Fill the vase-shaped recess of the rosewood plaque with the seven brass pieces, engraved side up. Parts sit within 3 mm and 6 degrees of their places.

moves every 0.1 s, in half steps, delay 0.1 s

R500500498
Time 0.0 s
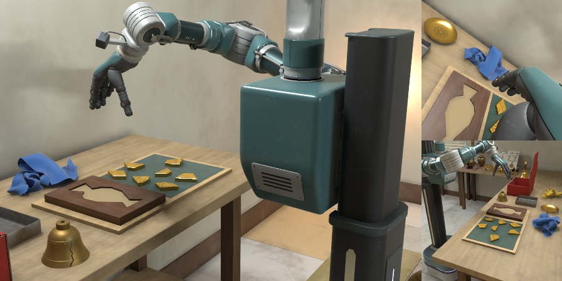C517 R443574565500600500421500562096t515488623i521606624m504606625r487607622l472604602e521542607

B504500500
B513501500
R500500498 B526502500
B537503500
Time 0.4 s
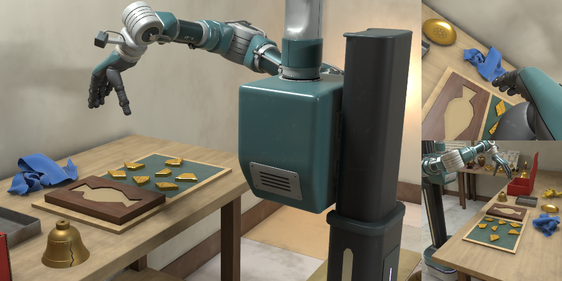C517 R441573566500600500421500562096t515488623i521606624m504606625r487607622l472604602e520542608

R496502499 B543503500
B543503500
B538502500
B528502500
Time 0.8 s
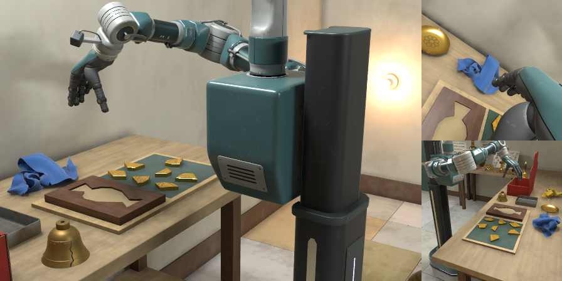C517 R426574577500600500421501562096t515488623i521606624m504606625r487607622l472604602e506542617

B516501500
hold
hold
hold
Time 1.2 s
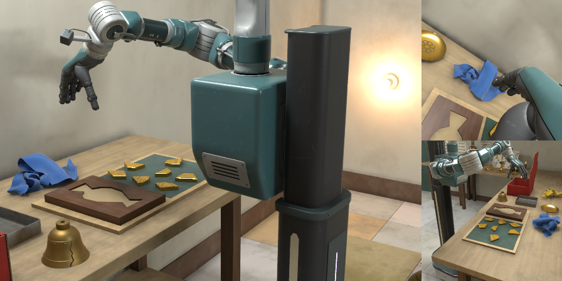C517 R421574580500600500421500562096t515488623i521606624m504606625r487607622l472604602e500541622

hold
hold
hold
hold
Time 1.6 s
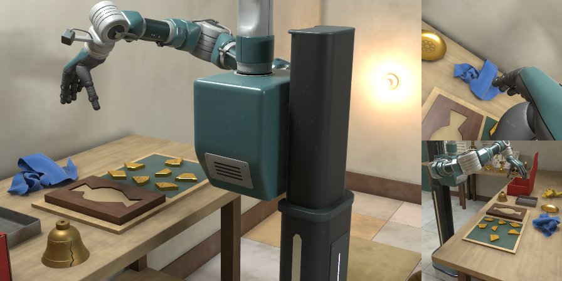C517 R422574580500600500421500562096t515488623i521606624m504606625r487607622l472604602e500542621

hold
hold
Ri499500500m500493500r500499500
Ri497500500m500467494r500480501l501492504
Ri495500500m501445473r501448487l503463506
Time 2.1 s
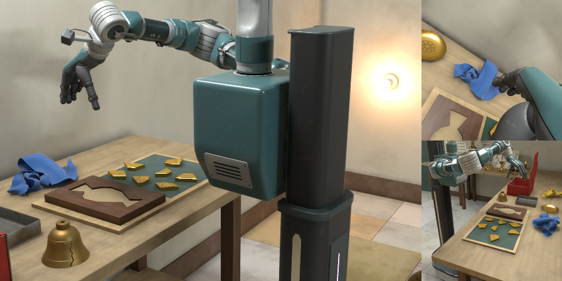C517 R422574580500600500421500562096t515488623i521606624m504602625r487606622l472604602e500542622

Ri495500500m502449457r502437457l507439486
Rm502472461r502458447l506447460
Rm501491478r502486461l505473456
Rm500497491r501499487l501496474
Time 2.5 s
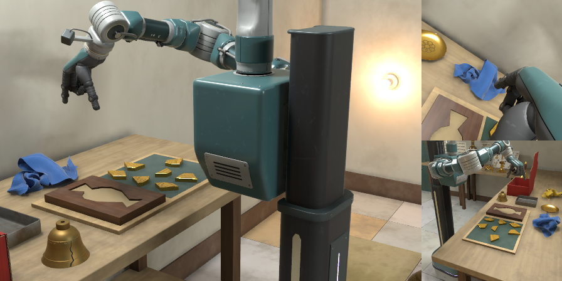C517 R422574580500600500421500562072t515488623i515605624m506544582r489540576l479539579e500542622

Rm500500494r500500498l500500491
Rt500501500i500496501r500500497l500501494
R513508506500506500500t500506502i500488502l500500496
R532520516500514500500t500512501i500483501
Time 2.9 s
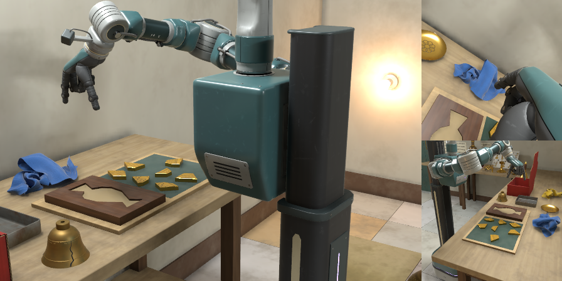C517 R422574580500600500421500562070t515489623i515603624m506544574r490540568l479539561e500542622

R555532531500524500500t500515501i500486501
R572542541500532500500i500489500e552500529
R581548548500538500500t500510500i500495500e564486530
R585552547502540500500t500510500i500496500e566480526
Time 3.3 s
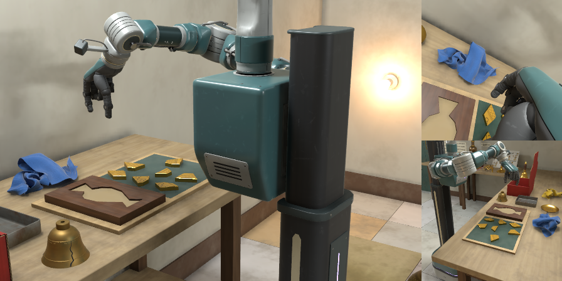C517 R433581587500600499434500575045t515504625i515585626m506544574r490540566l479539560e507543626

R585554547502538500500t500504500i500496500e566488524
R585554549500538498500t500503500i500497500e567490521
R585554549500540498500t500499500i500499500e565496520
R585556547500540498500t500511499i501489499m500500499r500500498l500500498e563496516
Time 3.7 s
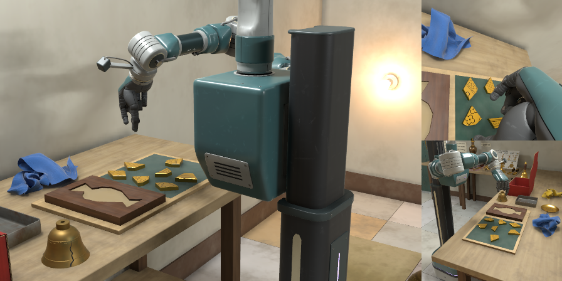C517 R451593598499600499457500590037t515510625i515581626m506544574r490540566l479539560e521540631

R583558548502538498500t500501500i500499500m500499500r500500499l500500499e559510517
R583558548502538500500t500501500i500502500e561526518
R583562548500538500500m500500501r500500501l500500501e563540518
R581564546500538500500e563544516
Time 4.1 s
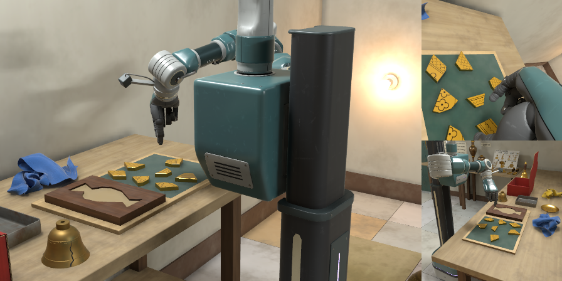C517 R468605608499600500484500599033t515513625i515579625m506543574r490540565l478539559e534542635

R572570541500538498500e552544513
R563578534502534498500e539544509
R541576523502524498500
R517570508
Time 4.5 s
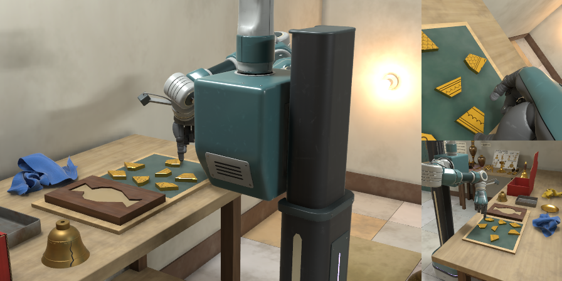C517 R483620617500600500509500600034t515513625i515581625m506544575r490540566l478539560e545551638

R502546500
R500522498
R500502498
hold
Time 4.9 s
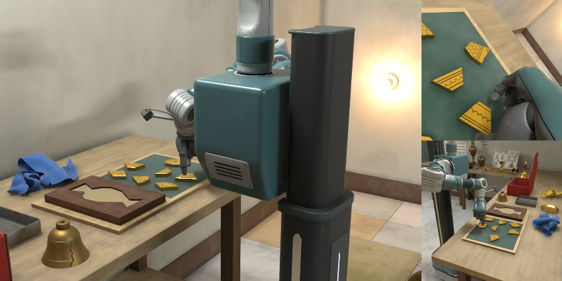C517 R484628618500600500511500599034t515513625i515581625m506544575r490540566l478539560e544556638

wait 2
R499498496
R499498494
hold
R499498496
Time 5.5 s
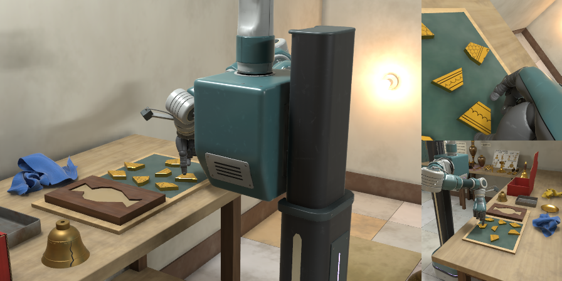C517 R483628618500600500511500599034t515513625i515581625m506544575r490540566l478539560e544556638

hold
hold
R502510502500502502500
R505520505
R505526505500502500500
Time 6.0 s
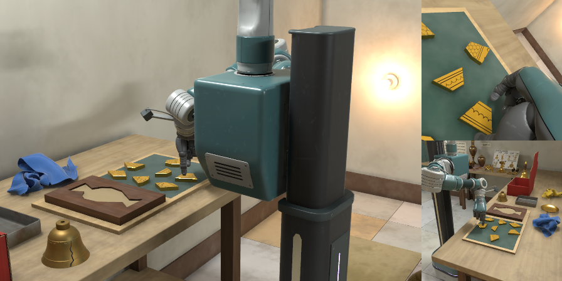C517 R484629618500600500512500599034t515513625i515581625m506544575r490540566l478539560e544556639

R502524502
R500520498
R500516498t500503500i500497500
R500510498t500504500m500500499
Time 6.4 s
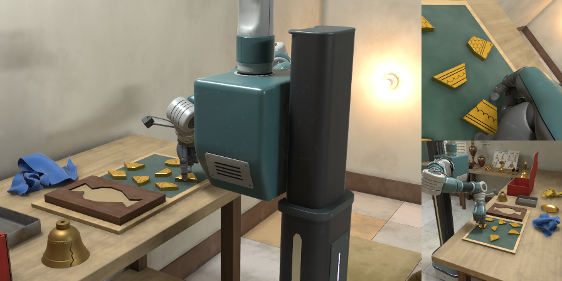C517 R484634619500600500513500599034t515513625i515580625m506544575r490540566l478539560e544559639

R500504498t500509499i500493499m500500497r500501498l501500498
Rt500501500i500499500m501500500r500501500l501500500
R499500496m500500501
Rt500503500i500496500r500500501l500500501
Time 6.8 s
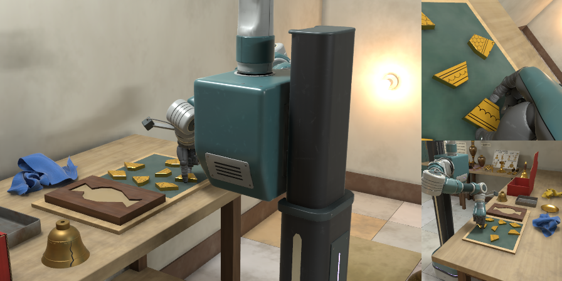C517 R484635619500600500513500599026t515518624i515576625m506544573r490541565l479539559e544560639

Ri500495500
Rt500505500
Rt499500500i500499500
Rt500504499i500495499m500500499r500500499l500500499
Rt501509498i501490498m500500497r500500497l500500497
Rt501511498i501488498l501500497
Rm500500497r500500497
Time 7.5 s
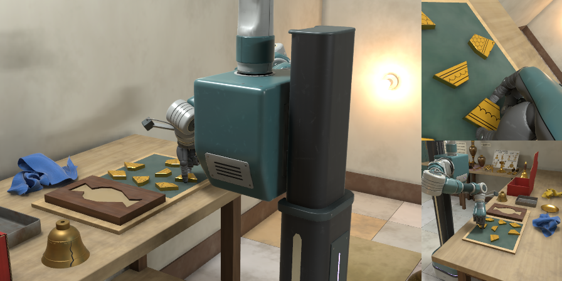C517 R484635619500600500513500599023t515521624i515574625m506544573r490540565l479539558e544560639

Rt501511498m500500497r500500497l501501497
Ri501489498m500500497
Rm500500497r500500497
Rm500500497r500500497l500500498
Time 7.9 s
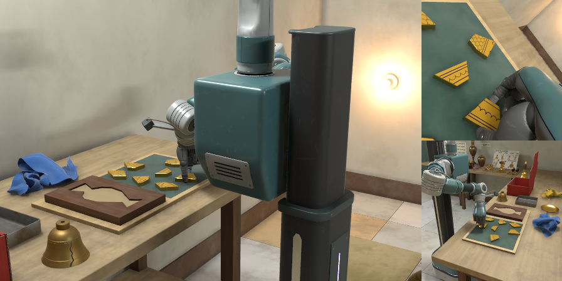C517 R484635619500600500512500599022t515521624i515574625m506544569r490540561l479540555e544560639

hold
R499488496500504500500m500500497r499501497l500500498
R495472495500510500500
R478458489500524500500m500500497l500501499e467476498
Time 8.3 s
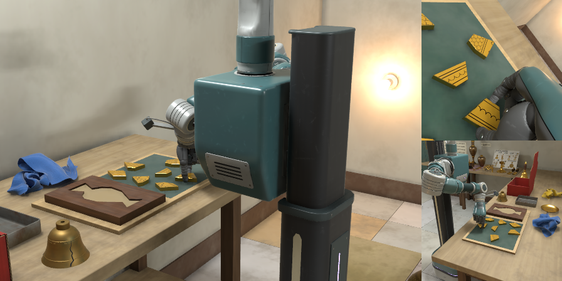C517 R484634618500600500514500599022t515521624i515574625m506544565r490541558l479540552e543560639

R455452478498544500500e418456487
R429456469498562500500t500511498m500501499r500501499l500501499e386438477
R416464463498572500500e372434460
R412474461498576502500e378440449
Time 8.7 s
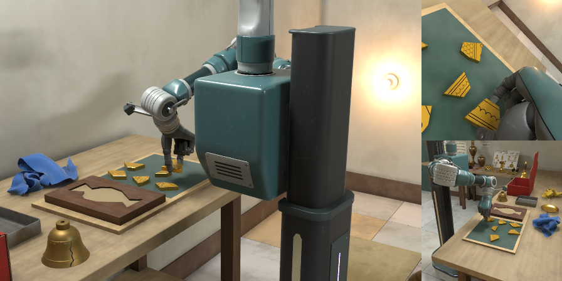C517 R473626614499600499546501589023t515521624i515574625m506544563r490542557l478541551e529551636

R410480459496576503500e393478452
R410486459496576503500e408514458
R412492459496574503500e414534459
R410494459498574502500e419532454
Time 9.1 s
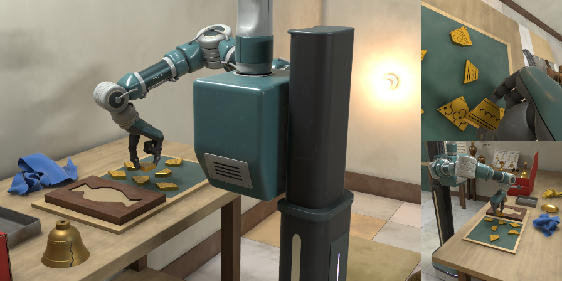C517 R454622606497600498586503551023t515521624i515574625m506545563r490542556l478541551e505546626

R410496459499576504500
R410498459501576504500
R410500461501576504500
R412504461501574504500
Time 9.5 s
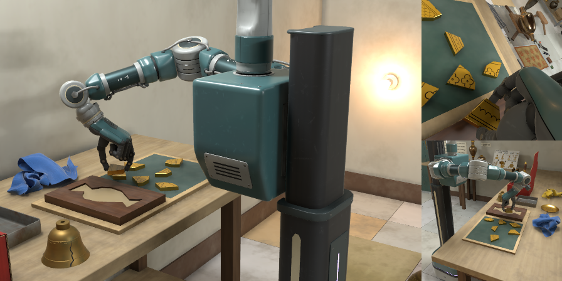C517 R436622598495600500600505500023t515521624i515574625m506545563r490542556l478541551e490552616

R414508463501572504500
R427512467501562504500
R444518475501548504500
R468518486503530504500
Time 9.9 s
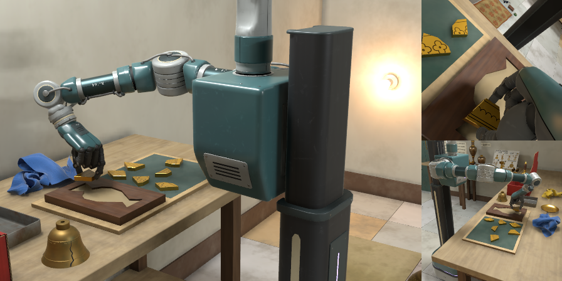C517 R419624591494600502589506454023t515521624i515574625m506545563r490542556l478541551e478560603

R487510496502514502500
hold
hold
hold
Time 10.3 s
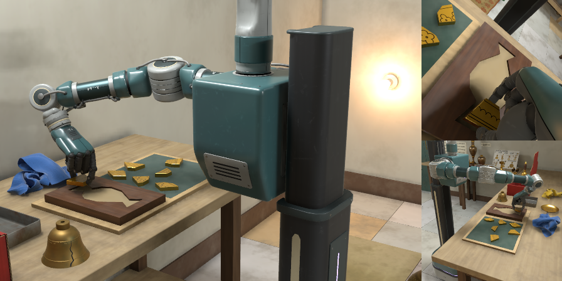C517 R416626590494600504584507446023t515521624i515574625m506545563r490542556l478541551e475563600

hold
hold
hold
R504498497
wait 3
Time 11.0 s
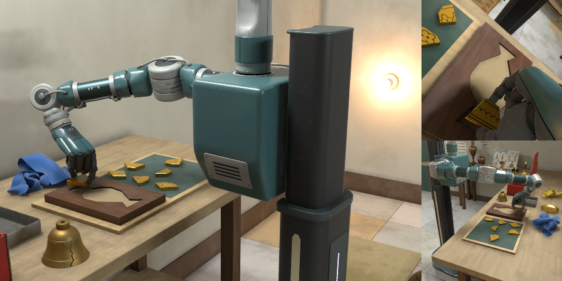C517 R416626590494600504584507446023t515521624i515574625m506545563r490542556l478541551e475563600

R500502502
R499508504502502502500t502511498r500501499l500501500
R500514502
R502514500502502500500
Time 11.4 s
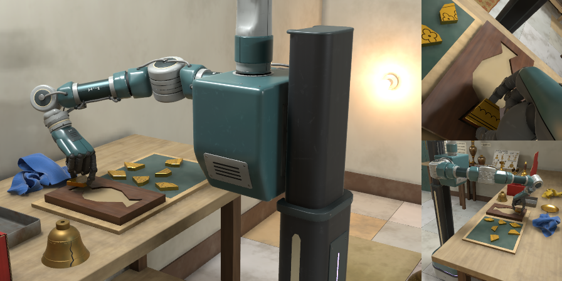C517 R416628591493600505583508445023t515521624i515574625m506545563r490542556l478542551e475563600

R502512498
R502508498e499524496
R502504498e500524498
hold
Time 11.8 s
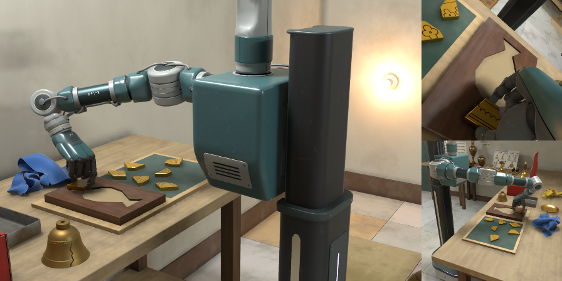C517 R416630591494600505583508445023t516521624i515574625m506545563r490543556l478542551e475566600

R503500496
hold
R504498497498500498500
R502498498496500497500t500509499i501492499
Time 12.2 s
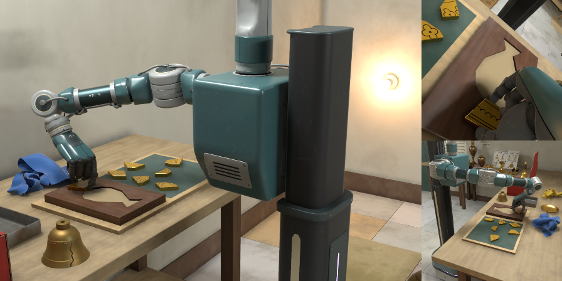C517 R416631591494600505583508445023t516521624i515573625m506545563r490543556l478542551e476567600

R502500498497500496500t500503500i500497500
Rt500499500i500501500
Rt501498500i500501500
Rt501498500i500501500
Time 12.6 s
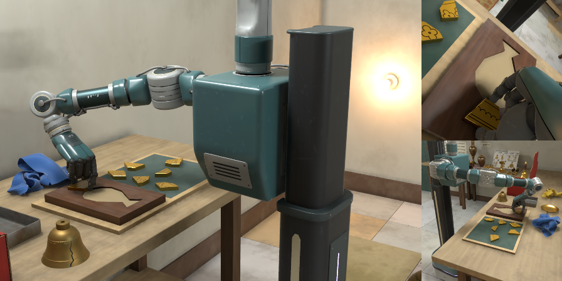C517 R416631591496600503583505445025t515520624i515575625m506545563r490543556l478542551e475568599

Rt500498500i500502500
Rt500498500i500502500
Rt500497500m500500502r500499502l500499501
Rm500499505l501498504
Rm500500506r500499505l500499503
Rm500500506l501498505
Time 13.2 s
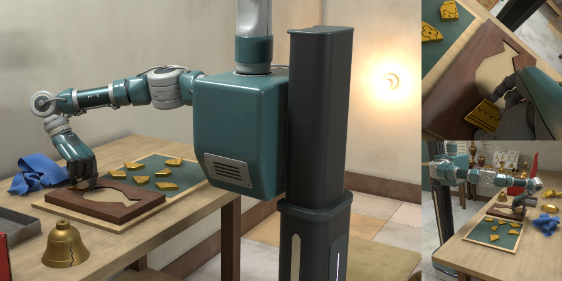C517 R416631591496600503583505445029t516516624i515577625m506544565r490542557l478541552e475568599

Rt499500500m500500506r500499507l500500503
Rr500499505l500500503
Rr500499503l500500502
Rm500500501r500500502
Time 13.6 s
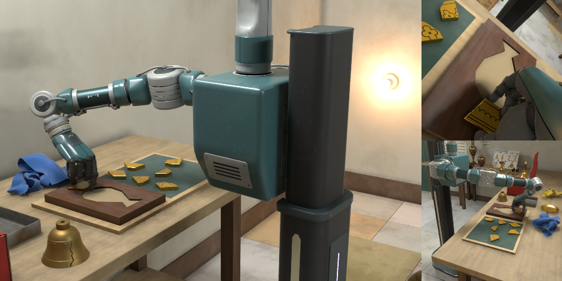C517 R416631591496600503583505445030t515516624i515577625m506544573r490540564l478540557e475568599

R504496497
R508478499500504500500l501500501
R516460502500508500500
R543456508500518500500
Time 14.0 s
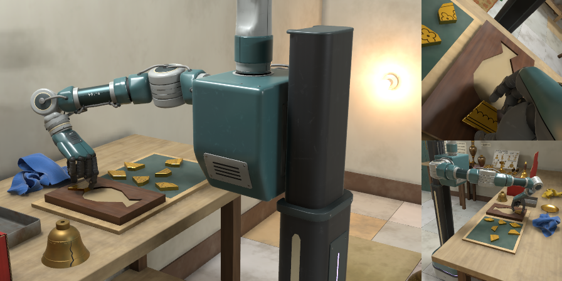C517 R417628591496600503582505443030t515516624i515577625m506544574r490540566l479540559e475567600

R572462511498526498500l500499501
R593470518498530498500
R599480519498532498500
R601490519498534498500
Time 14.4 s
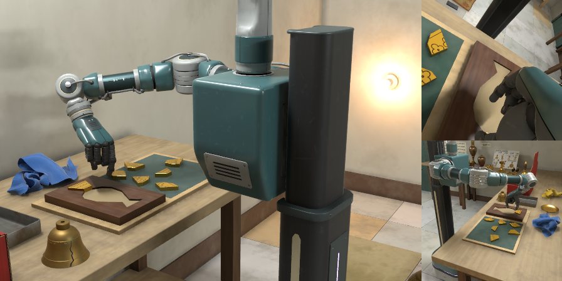C517 R432621594497600503571505430030t515516624i515578625m506544574r490540566l479539560e489562616

R603498517497534496500
R603506517496534497500
R601512519496534497500
R595522518496532499500
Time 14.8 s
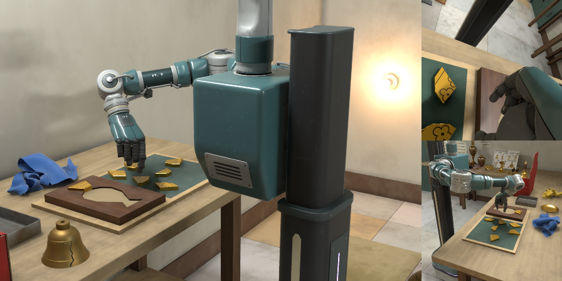C517 R453621598499600502552503415030t515516624i515578625m506544574r490540566l479539560e512562631

R587530515498530498500e603508529
R564540510498524498500e577510516
R539540507498518498500
R518528502
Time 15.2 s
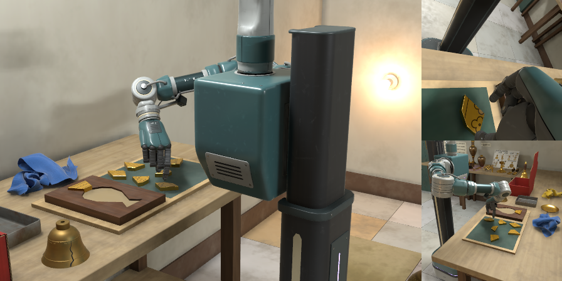C517 R469628601499600500535500406030t515516624i515578625m506544574r490540566l479539560e533564638

R506510499
hold
hold
R502508500
R502518500
